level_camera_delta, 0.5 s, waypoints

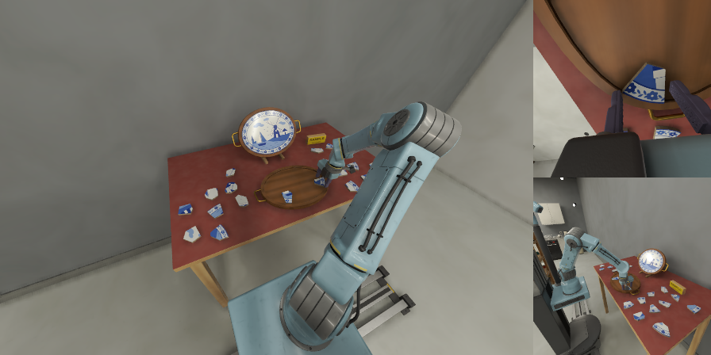R 271 586 563, -12 99 -4, -36 -1 93, 60. Base. Camera 626, 0 70 72, 100 0 0

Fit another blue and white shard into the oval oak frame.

R520479528500559496505
